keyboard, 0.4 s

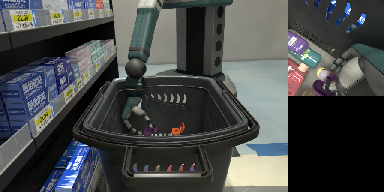R -30 431 801, 53 82 -23, -84 55 4, 34, tips 16 11 125, 21 58 125, 4 61 125. Camera 648, -2 34 94, 100 5 0

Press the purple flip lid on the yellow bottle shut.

> f2 x16 thumb 0 16 0 index 0 0 -1 middle 0 1 1
